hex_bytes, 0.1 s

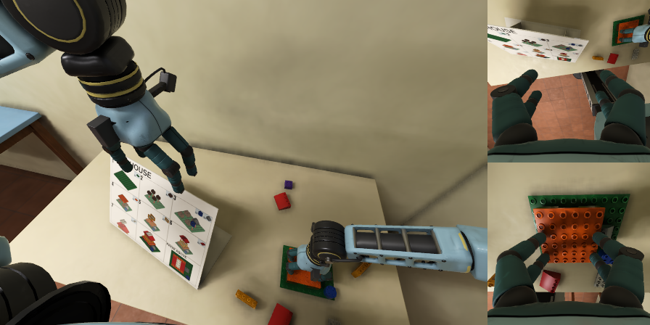R 184 655 156, 0 100 0, 98 0 -22, 65, tips 19 -40 131, 19 42 131, -19 42 131, -19 -40 131. L -143 255 214, 0 100 0, 92 0 -40, 89, tips 19 53 131, 19 -52 131, -19 -52 131, -19 52 131. Base. Head 14 49. Camera 709, 0 75 66, 100 0 0

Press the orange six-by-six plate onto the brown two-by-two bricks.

80080280F8008008008B2800800800800800800800800800800800800800800800800800800340800800800800800800800800800800800800800800800800800
